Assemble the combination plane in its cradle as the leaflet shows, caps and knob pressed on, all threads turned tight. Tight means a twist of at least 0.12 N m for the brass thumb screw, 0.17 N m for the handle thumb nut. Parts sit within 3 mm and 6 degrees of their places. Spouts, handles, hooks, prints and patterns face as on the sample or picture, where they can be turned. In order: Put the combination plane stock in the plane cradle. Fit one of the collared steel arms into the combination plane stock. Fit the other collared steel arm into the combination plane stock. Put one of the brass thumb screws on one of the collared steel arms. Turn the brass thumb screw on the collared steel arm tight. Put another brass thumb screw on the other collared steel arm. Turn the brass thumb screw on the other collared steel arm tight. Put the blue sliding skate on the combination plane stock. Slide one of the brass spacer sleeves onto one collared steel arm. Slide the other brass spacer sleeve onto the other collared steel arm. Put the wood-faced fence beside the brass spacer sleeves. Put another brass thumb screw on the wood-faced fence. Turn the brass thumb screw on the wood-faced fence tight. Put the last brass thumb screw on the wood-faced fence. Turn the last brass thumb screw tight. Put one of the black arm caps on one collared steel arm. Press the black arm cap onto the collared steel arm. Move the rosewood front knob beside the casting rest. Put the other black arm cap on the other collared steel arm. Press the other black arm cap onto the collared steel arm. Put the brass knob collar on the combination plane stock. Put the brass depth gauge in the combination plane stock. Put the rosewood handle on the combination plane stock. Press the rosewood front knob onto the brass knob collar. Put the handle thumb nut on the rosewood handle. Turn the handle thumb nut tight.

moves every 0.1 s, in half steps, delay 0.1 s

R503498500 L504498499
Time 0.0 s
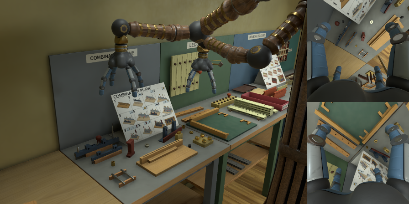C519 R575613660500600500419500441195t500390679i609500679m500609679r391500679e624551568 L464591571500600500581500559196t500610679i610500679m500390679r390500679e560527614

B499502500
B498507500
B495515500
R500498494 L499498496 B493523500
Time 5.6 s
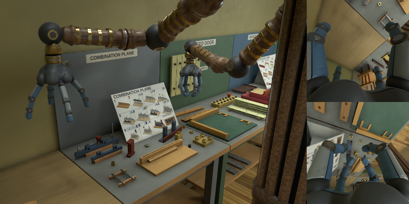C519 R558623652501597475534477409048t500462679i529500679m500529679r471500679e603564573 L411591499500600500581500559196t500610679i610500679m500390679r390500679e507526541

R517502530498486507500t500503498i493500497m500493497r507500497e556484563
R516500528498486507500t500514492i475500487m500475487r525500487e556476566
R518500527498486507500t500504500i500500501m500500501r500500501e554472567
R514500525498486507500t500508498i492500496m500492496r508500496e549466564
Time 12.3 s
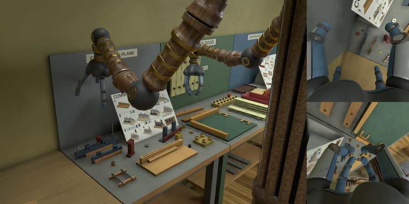C519 R564624662499596472553476418034t500473678i527500678m500527678r474500679e626556596 L436598576490596524595502532196t500610679i610500679m500390679r390500679e494568476

L507522478495486494500e471486475
L508524475495486494500e472486474
L506524474495488494500e474486475
L509528471495488494500e476488475
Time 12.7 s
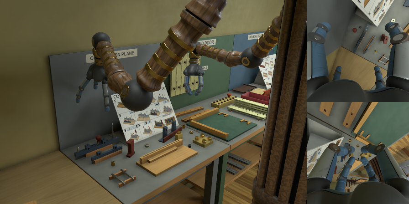C519 R564624662500596472553476418034t500473678i527500678m500527678r474500679e626556596 L437603571491598519591500542196t500610679i610500679m500390679r390500679e489566469

L510530468493486495500e479488476
L508528467492486494500e479488478
L508528467492488494500e479488478
L511530467493488495500e483488477
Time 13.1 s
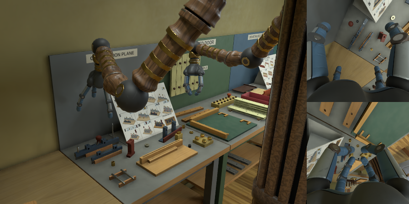C519 R564624662500596472553476418034t500473678i527500678m500527678r474500679e626556596 L439609565493599514586499551196t500610679i610500679m500390679r390500679e485564462

L510528465493488495500e485488479
L510526465495490494500e484490482
R503498497 L508526467493490495500e486492483
L510524468493490495500e488490486
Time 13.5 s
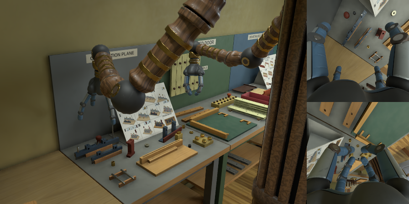C519 R564624662500596472553476418034t500473678i527500678m500527678r474500679e626556596 L441617557496600508581499559196t500610679i610500679m500390679r390500679e483563456

L509522471493492495500e490490488
L508520472495492497500e490492488
L509518474495492497500e491492489
L508514475496494498500e491492492
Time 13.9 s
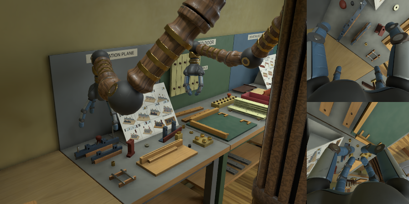C519 R564624662500596472553476418034t500473678i527500678m500527678r474500679e626556596 L443622551498600503576499565196t500610679i610500679m500390679r390500679e481562451

L507514481496494498500e493494495
L507510484497496497500e493496498
L507506486497498497500e493496501
L505504490499498498500e494494502
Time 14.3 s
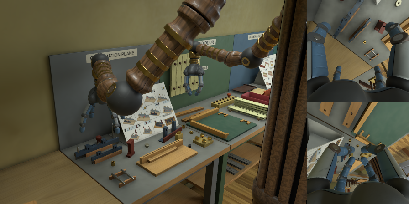C519 R564624662500596472553476418034t500473678i527500678m500527678r474500679e626556596 L444625547500600501574500568196t500610679i610500679m500390679r390500679e481562448

L503502495
hold
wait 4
L503496497
L505496496
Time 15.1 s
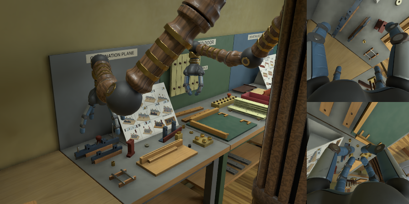C519 R564624662500596472553476418034t500473678i527500678m500527678r474500679e626556596 L444626546500600500573499568196t500610679i610500679m500390679r390500679e481561447

hold
hold
L502498499
L502496499t500498500i498500500m500502500r502500500
L506484495t500492500i492500500m500508500r508500500
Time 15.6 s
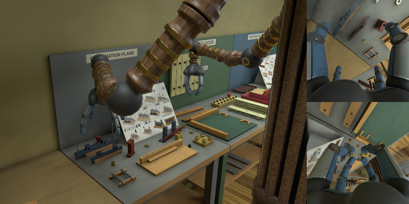C519 R564624662500596472553476418034t500473678i527500678m500527678r474500679e626556596 L444626545500600500573499568196t500610679i610500679m500390679r390500679e481561447

L514468488t500488500i488500500m500512500r512500500
L523444478t500489500i489500500m500511500r511500500
L529420470t500492500i489500500m500511500r511500500e489490481
L534408466t500495500i489500500m500511500r511500500e463466469
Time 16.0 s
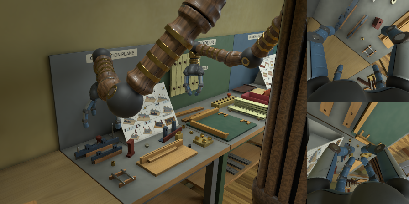C519 R564624662500596472553476418034t500473678i527500678m500527678r474500679e626556596 L447619543500600501573499568176t500598679i598500679m500402679r402500679e482562444

L534404466497498500500t500495500i489500500m500511500r511500500e438438461
L532406467t500494500i489500500m500511500r511500500e425418461
L531412471t500493500i489500500m500511500r511500500e423408465
L523434483t500492500i490500500m500510500r510500500e435418482
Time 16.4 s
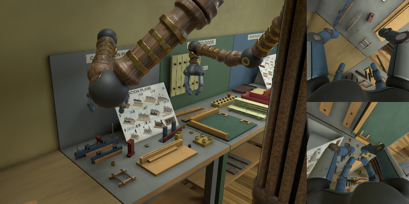C519 R564624662500596472552476418034t500473678i527500678m500527678r474500679e626556597 L454596535498600500573501569153t500589679i583500679m500417679r417500679e471551435

L511458501t500492500i496500500m500504500r504500500e449434502
L494480526t500491500i497500500m500504500r504500500e448434526
L473498549t500499500i499500500m500501500r501500500e455442546
L463530555t500494500i483500499m500517499r517500499e476474555
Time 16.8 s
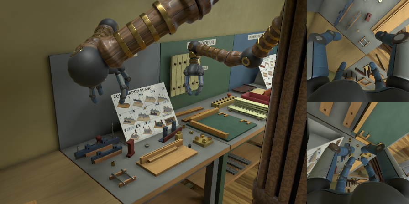C519 R564624662500596472553476418034t500473678i527500678m500527678r474500679e626556597 L454589538499600500573501569135t500579679i576500679m500424679r424500679e459535433

L460560552t500501500i499500500m500501500r501500500e496504554
L464580544t500496500i502500500e506520547
L469590537e511524543
L470594533e522536544
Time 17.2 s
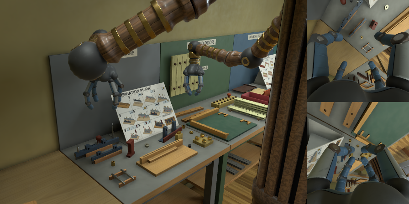C519 R564624662500596472553476418034t500473678i527500678m500527678r474500679e626556596 L445603549501600499573500569130t500577679i573500679m500427679r427500679e456533444

L469594532e525540547
L472596532e520530551
L470596533e518524555
L469594534e519520563
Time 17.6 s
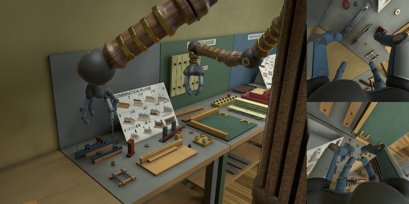C519 R564624662500596472553476418034t500473678i527500678m500527678r474500679e626557596 L439622555501600499573500569130t500575679i574500679m500426679r426500679e460540454

L470596533e520516567
L471594530e522514576
L471592530e527512582
L478586524e528510579
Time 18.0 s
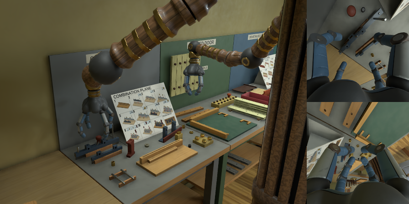C519 R564624662500596472553476418034t500473678i527500678m500527678r474500679e626557596 L431646564501600499573500569130t500575679i574500679m500426679r426500679e464543469

L486576514
L494556505
L500536500
L503518495
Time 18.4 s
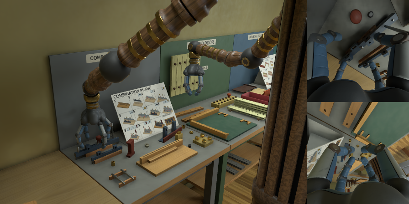C519 R564624662500596472553476418034t500473678i527500678m500527678r474500679e627557596 L427661568501600499573500569130t500575679i574500679m500426679r426500679e470545482

L505504496
hold
hold
Lm500498500
hold
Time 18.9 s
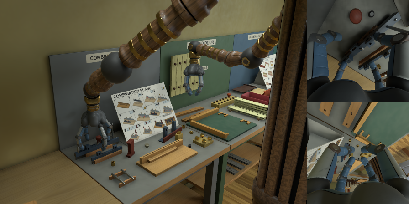C519 R564624662500596472553476418034t500473678i527500678m500527678r474500679e627557596 L428662567500600500573500569130t500575679i574500679m500426679r426500679e471546483

hold
Rt500497502i505500502m500503502r495500502
Rt500479507i524500507m500521507r475500507
Rt500453507i570500505m500551507r430500505
Rt500435501i592500491m500570500r407500490 Lm500497500
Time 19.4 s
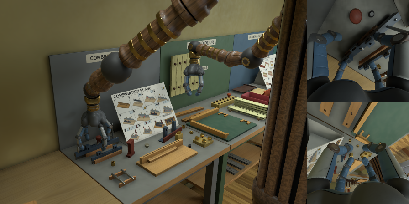C519 R564624662500596472553476418046t500467681i534500681m500532681r466500682e627557596 L428662567500600500573501569130t500575679i574500679m500426679r426500679e471546483

Rt500442494i585500477m500562493r415500477
Rt500462492i551500477m500538492r449500477
Rt500482495r477500486
Ri514500489r488500491 Lm499497499
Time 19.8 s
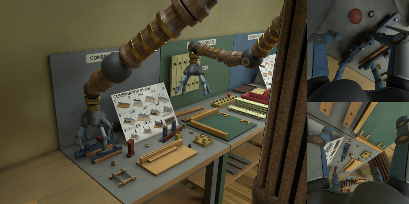C519 R564624662500596472553476418195t500392680i635500666m500607680r364500666e627557596 L428662567500600499573501569130t500575679i574500679m500426679r426500679e471546483

Rr492500493
Rt500501500
Rt500512500m500495500 L502498499t500495500i495500500m500504500r505500500
Rt500514500m500489500 L503500500t500490500i490500500m500510501r510500500
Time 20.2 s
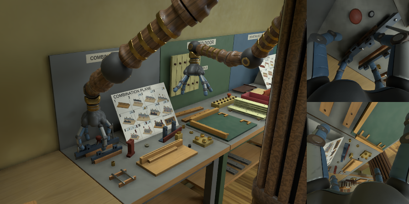C519 R564624662500596472553476418195t500390679i645500658m500609679r358500661e627557596 L428662568500600500573500569130t500575679i574500679m500426678r426500679e471546483

Rt500511500m500488500 Lt500488500i488500500m500512501r512500500
Rt500507500m500489500 L504498499t500488500i488500500m500512500r512500500
Rt500505500m500489500 Lt500501500i488500500m500501500r512500500
Rt500505500m500489500 Lt500495499i494500499m500508499r506500499
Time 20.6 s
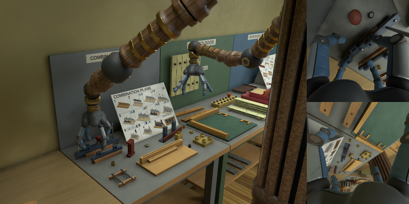C519 R564624662500596472553476418170t500405679i645500658m500595679r358500661e626557596 L428663568500600500573500569113t500566680i561500679m500434679r439500679e471546484

Rt500506500m500489500 Lt500480495i477500493m500529493r523500493
Rt500507500m500489500 Lt500465490i461500484m500547484r539500484
Rt500508500m500489500 L503492497t500460487i459500481m500553479r541500481
Rt500508500m500489500 L503482497t500457486i471500487m500557477r529500487
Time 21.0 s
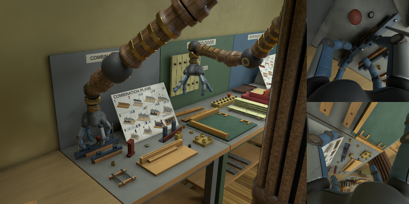C519 R564624662500596472553476418148t500413679i645500658m500581679r358500661e627557596 L428663568500600500573500569110t500565679i530500669m500436679r470500669e471546484

Rt500508500m500489500 L503466497t500457486i490500497r510500497
Rt500508500m500488500 L508448494i500500504r500500504
Rt500508500m500488500 L515428484t500458486i504500504r496500504e476488463
Rt500508500m500488500 L528412474t500459487m500556478e472486445
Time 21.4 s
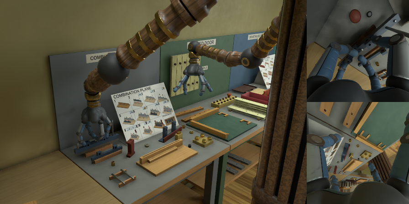C519 R564624662500596472553476418128t500422679i645500658m500569679r358500661e627557596 L428657567500600500573501569110t500564679i513500663m500435679r487500663e469546479

Rt500508500m500488500 L538406468t500461488i503500502m500554480r497500502e477488439
Rt500511500m500487500 L552412466t500462489i503500502m500553481r497500502e485494442
Rt500512500m500487500 L569430470m500552481e495502451
Rt500512500m500487500 L589454475t500463489e506512464
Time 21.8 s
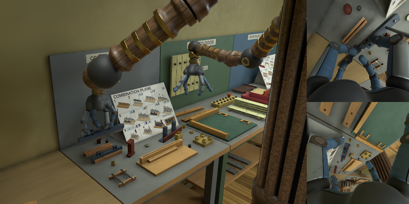C519 R564624662500596472552476418102t500433679i645500658m500555679r358500661e627556596 L436639561499600500573501569110t500564679i517500666m500435679r483500666e465544462

Rt500512500m500487500 L601474480i501500500r499500500e513520476
Rt500513500m500487500 L606488486e518524484
Rt500513500m500487500 L607494487e523526491
Rt500513500m500486500 L607496487e525526495
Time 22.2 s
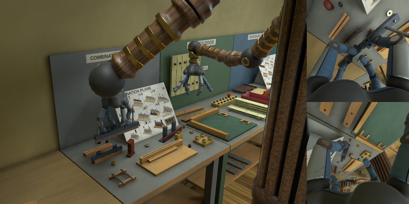C519 R564624662500596472553476418066t500451679i645500658m500537680r358500661e626557596 L459633556499600500573501569110t500564679i518500666m499435679r482500666e468549453

Rt500513499m500486499 L607496487t500462488i498500499m501554480r502500499e524526498
Rt500513500m500493499 L607496490e524526503
Rt500512500m500494499 L607496493e525526508
Rt500512500 L605496494e526524512
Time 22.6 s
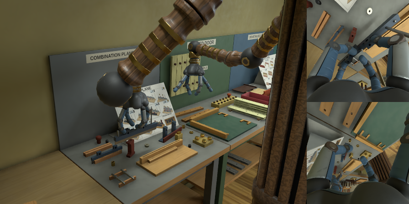C519 R564624662500596472553476418039t500466679i645500658m500524679r358500661e626557596 L480633554499600500573501569110t500564679i517500666m500435679r483500666e474555450

Rt500503498m500495498 L605496497e527524516
Rt500511494i496500504m500480490r499500499 L607496499i501500500m500553480r499500500e529526522
Rt500504500i501500500m500500501r496500496 L595506501e529526525
Rt500508497i498500502m500491495r498500498 L572520507t500463489i502500501m499552481r498500501e528522526
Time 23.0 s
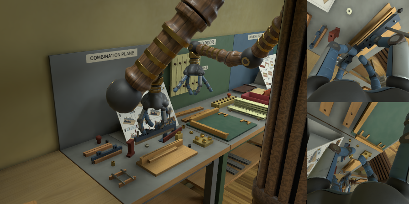C519 R564624662500596472553476418020t500476677i645500658m500516676r358500661e626556596 L503634554499600500573501569110t500564679i517500666m500435679r483500666e480561452

Rt500516491i496500503m500481486r501500500 L542536512i501500500m500553480r499500500e522516526
Rt500498502i501500498m500507503r495500496 L507552515t500462488i499500500m500554480r501500500e517510523
Rt500499501i503500497m500501501r496500496 L490552513e511506517
Rt500495503i497500503m500507505r503500503 L490536506e508504509
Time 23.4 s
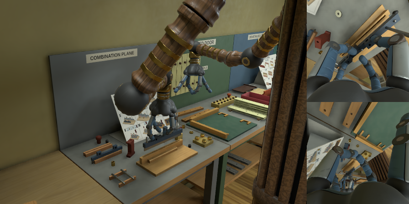C519 R565624662499596472553476418004t500485675i639500664m500509673r360500663e626556596 L512644557499600499573501569110t500564679i518500666m499435679r482500666e485565456

Rt500496503i503500497m500509505r495500496 L497516500e504504505
Rt500495504i505500496m500510505r495500496 L500502497e500502503
Ri509500492r494500494 Le498500504
Ri506500495r496500497 Lt500463489i502500501m501553481r498500501
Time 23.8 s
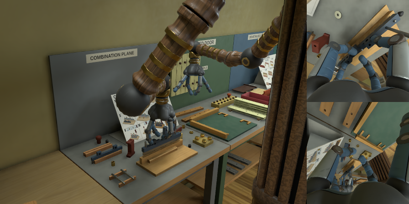C519 R564624662500596472553476418020t500480679i642500661m500519678r357500660e626557596 L511649557500600499573501569110t500564679i517500666m499435679r483500666e486566457

hold
hold
hold
Li499500499m500553480r501500499
Lt500462488i498500499m499554480r502500499
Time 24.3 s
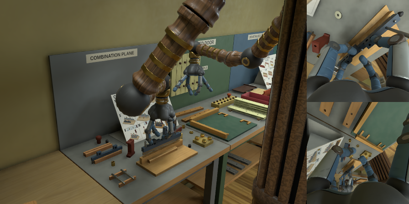C519 R564624662500596472553476418022t500479679i646500657m500520679r354500658e626557596 L511649557500600499573501569110t500564679i518500666m500435679r482500666e486566457

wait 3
Li501500500m501554480r499500500
hold
R503498497 Lt500463489i502500501m501553481r498500501
hold
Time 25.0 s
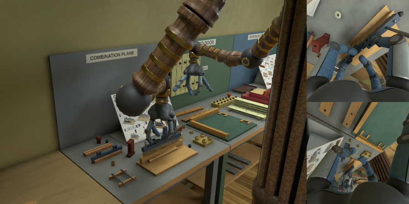C519 R564624662500596472553476418022t500479679i646500657m500520679r354500658e626557596 L511649557500600499573501569110t500564679i517500665m500435679r483500665e486566457

Lt500462488i499500500m500554480r501500500
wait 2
L503498497
L505504496
L503506497i501500500m500553480r499500500
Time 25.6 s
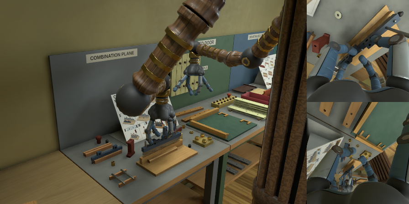C519 R565624662500596472553476418022t500479679i646500657m500520679r354500658e627557596 L511649557500600500573501569110t500564679i517500666m500435679r483500666e486566457

L502506499t500463489i502500501m500553481r498500501
L502510499
L502516496
L502514496t500462488i499500499m500554479r501500499
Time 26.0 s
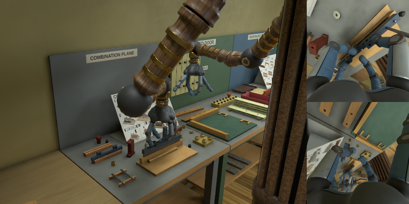C519 R565624662500596472553476418022t500479679i646500657m500520679r354500658e627557596 L512652557500600499573500569110t500564679i518500666m500435679r482500666e488567457

L502508499
L502502499
hold
hold
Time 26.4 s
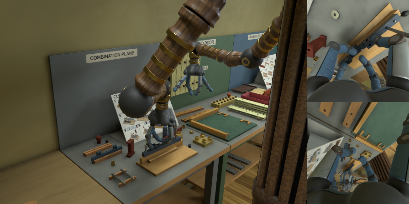C519 R565624662500596472553476418022t500479679i646500657m500520679r354500658e627557596 L512655557500600499573500569110t500564679i518500665m500435679r482500665e489567457

L500500497t500478495m500532492
Lt500498500m500503500
Lt500501500i501500500m500499500r499500500
Lt500501500i502500500m500499500r498500500
Lt500501500i503500501m500499500r497500501
Lt500502500i503500501m500498500r497500501
Lt500508500i519500507m500493500r481500507
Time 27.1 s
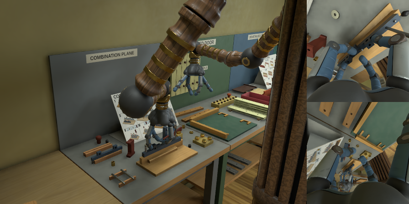C519 R565624662500596472553476418022t500479679i646500657m500520679r354500658e626557596 L512655557500600500573500569115t500567679i519500665m500432679r481500666e489568457

Lt500514500i536500511m500487500r464500511
Li544500511m500488500r455500511
Li536500506r464500506
Lt500505499i522500502m500492499r478500502
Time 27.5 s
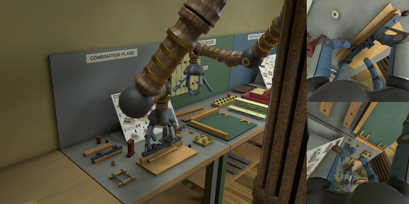C519 R565624662500596472553476418022t500479679i646500657m500520679r354500658e626557596 L512655557500600500573500569133t500577679i551500676m500425679r449500677e489568457

Li511500501m501491499
Lt500505499m501490499r495500500
Lt500497499i503500500m500499499
Li495500499m500506499r505500500
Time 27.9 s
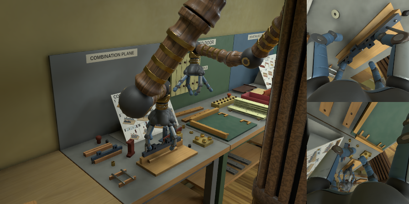C519 R565624662500596472553476418022t500479679i646500657m500520679r354500658e626557596 L512655557500600499573501569133t500578679i572500679m500426679r428500679e489568457

Lt500489499i485500498m500516498r515500499
Lt500483499i476500497m500525497r524500497
R502492493 L502492499t500501501i506500501m500495501r493500501
R505480485500504500500e513500502 L503478500m500489501e491492508
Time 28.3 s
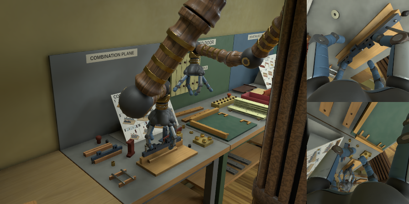C519 R565624662500596472553476418022t500479679i646500657m500520679r354500658e626557596 L512655557500600500573500569114t500568678i560500677m500435678r440500678e489568457

R509478479502506499500e520502502 L502472499t500508500m500488500r483500501
Re508498504 L503482497t500503500i507500500m500495500
Lm500499500
Lm500502500
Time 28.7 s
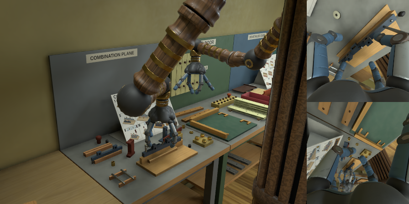C519 R566621659499596473550477417022t500479679i646500657m500520679r354500658e630558595 L512651557500600500573500569131t500575679i573500679m500424679r426500679e487566457

Lt500499500
R500496484502502499500 L500486497t500499499
R499490464502506499500e517512489 L500468497
R498488452500510497500e525514489 L500460497
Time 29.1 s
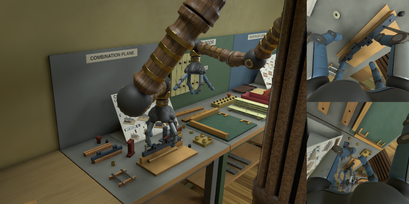C519 R565621658500596473550477416022t500479679i646500657m500520679r354500658e630559595 L512650557500600500573500569129t500574679i574500679m500426679r426500679e487566457

R500488450500510497500e522514489 L500458497
R495494436502512496500e527520479 L489452493
R491496413502516496500e536526472 L471446488
R490500396502516496500e541528468 L445456476
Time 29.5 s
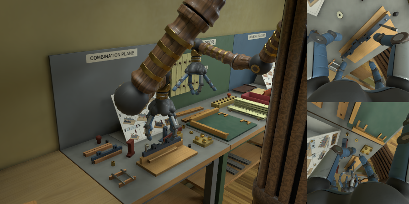C519 R565619649500597474543477413022t500479679i646500657m500520679r354500658e637564590 L512642557500600500573500569129t500574678i574500679m500426679r426500679e484564456

R490498393502516496500e539524469 L421474465
R490498393502518496500e536518475 L407490458
R489498394502518496500e533514480 L405498460502500499500
R486500397502518496500e528508487 L404500461
